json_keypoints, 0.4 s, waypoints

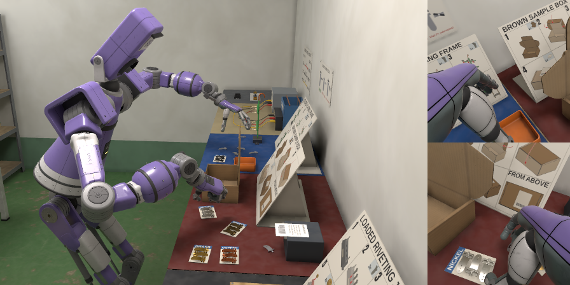R 461 -94 900, -17 39 -90, 96 29 -5, 41, tips 15 9 117, 15 85 118, 6 43 74, -10 40 66. L 495 415 1012, 14 -27 -95, -98 8 -17, 96, tips 15 12 123, 21 -106 124, 4 -106 125, -13 -107 122. Base. Camera 686 -1433 1586, -15 93 -33, 99 16 0
{"right": {"points": [480.7, -141.3, 1008.2, 431.8, -102.8, 901.2, 489.7, -85.4, 898.1], "thumb": [14.9, 8.5, 116.8], "index": [15.2, 84.7, 117.6], "middle": [6.0, 43.3, 73.8], "ring": [-9.8, 40.0, 66.0]}, "left": {"points": [478.0, 446.6, 1126.1, 438.3, 419.6, 1001.7, 552.2, 409.7, 1021.7], "thumb": [15.0, 12.0, 123.1], "index": [21.1, -105.7, 124.2], "middle": [4.0, -106.2, 125.3], "ring": [-12.5, -106.9, 121.6]}, "base": [0.0, 0.0, 0.000]}

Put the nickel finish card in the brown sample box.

{"right": {"points": [478.9, -131.5, 983.6, 430.4, -92.9, 876.5, 487.9, -75.7, 873.6], "thumb": [14.9, 7.9, 118.3], "index": [15.1, 85.7, 119.1], "middle": [6.0, 43.3, 74.6]}, "left": {"points": [477.7, 446.5, 1126.4, 438.2, 419.3, 1002.1, 552.0, 409.5, 1022.1], "index": [21.1, -105.6, 124.2]}}
